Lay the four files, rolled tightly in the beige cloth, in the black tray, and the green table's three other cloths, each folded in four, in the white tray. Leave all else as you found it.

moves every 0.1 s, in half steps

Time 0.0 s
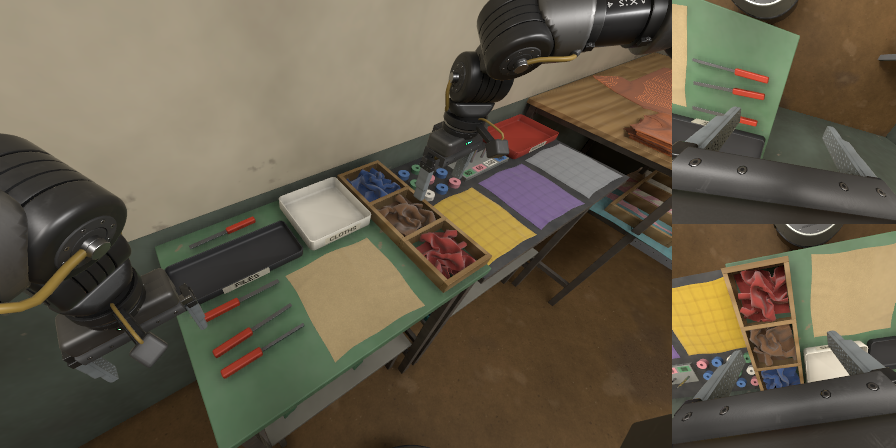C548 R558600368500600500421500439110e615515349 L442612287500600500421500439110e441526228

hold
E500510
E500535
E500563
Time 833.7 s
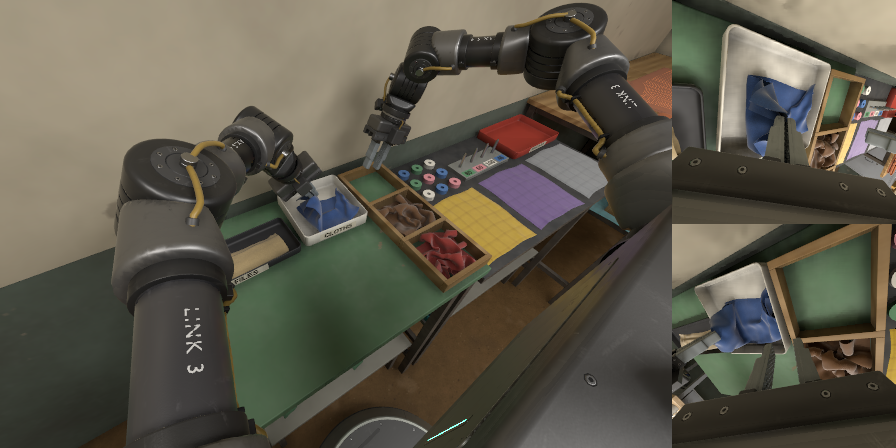C548 R528622412470593477581537545026e596539388 L492632394536585539575449541003e462556304

L527522513506498499500
L527522513506498499500
L526520512504498498500
L521518511504496498500
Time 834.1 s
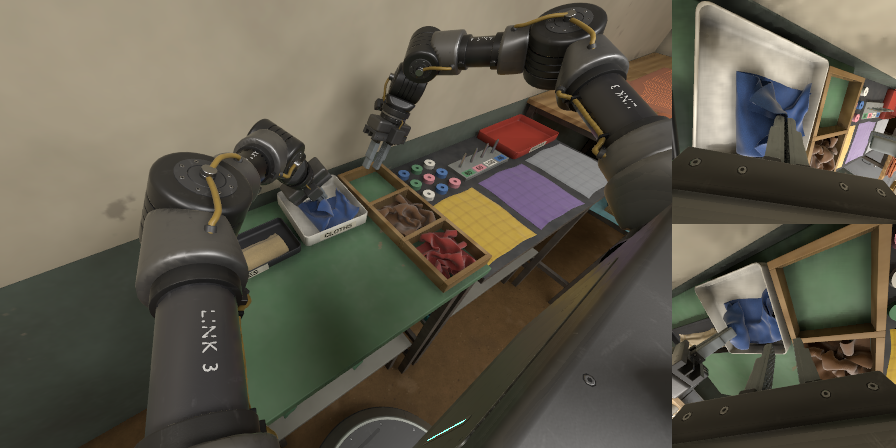C548 R528622412470593477581537545026e596539388 L498637396537583542574446541003e465560305

L516512508
L510508504
L505504503503500499500
hold
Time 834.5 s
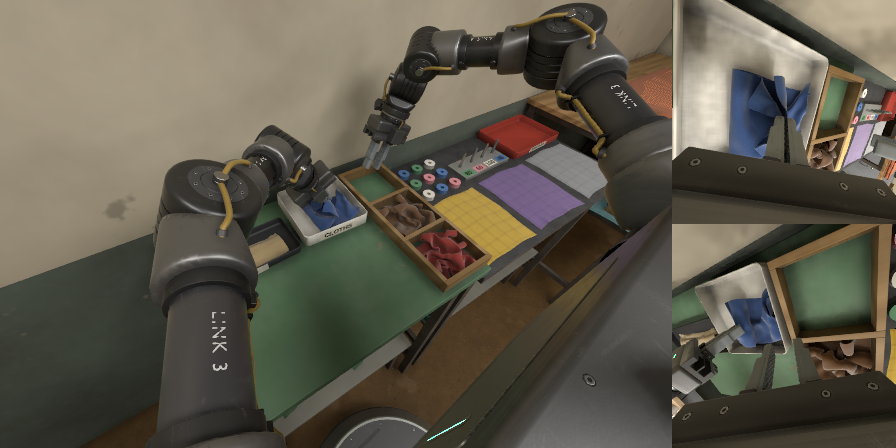C548 R528622412470593477581537545026e596539388 L500639398537582544573445541003e467562306

hold
hold
hold
hold
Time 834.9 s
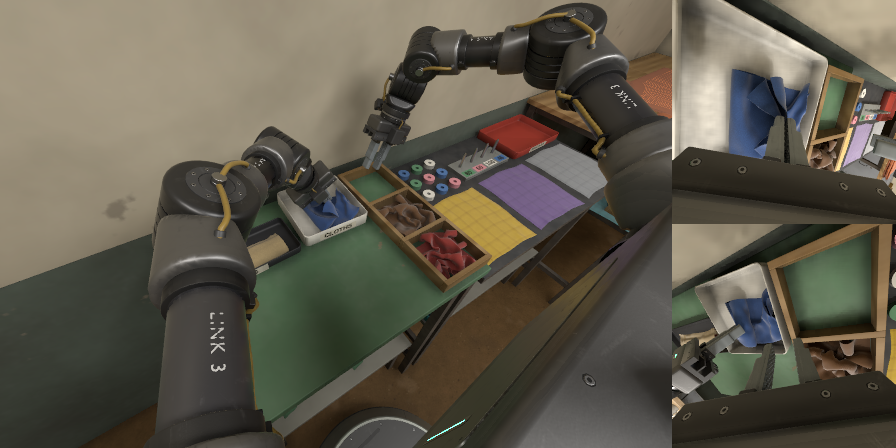C548 R528622412470593477581537545026e596539388 L500639398537582545573445540003e467563306

hold
L500498500
hold
hold
hold
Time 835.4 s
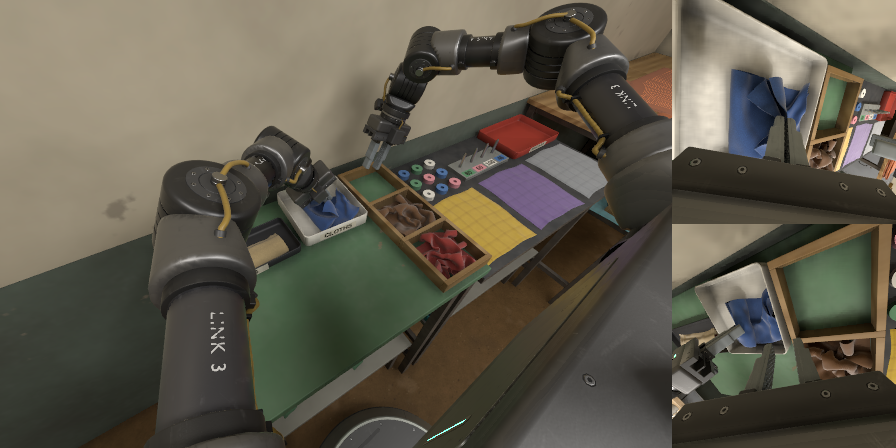C548 R528622412470593477581537545026e596539388 L500639398537582545573445540003e467562306

L495496497499500502500
L487490491497500501500
L478484486497502501500
L471482482494502501500
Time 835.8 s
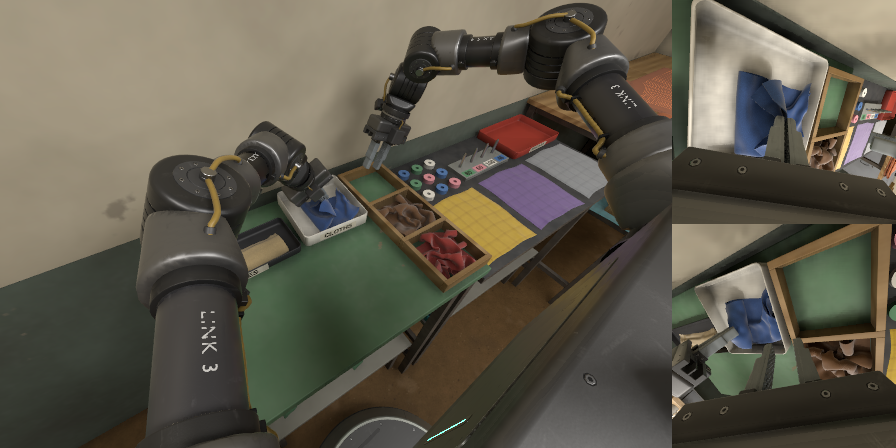C548 R528622412470593477581537545026e596539388 L497636396536583543574446541003e465560305

L466480478494502501500
L466476478494502501500
L468480480494502501500e478470490
L469482482496502502500
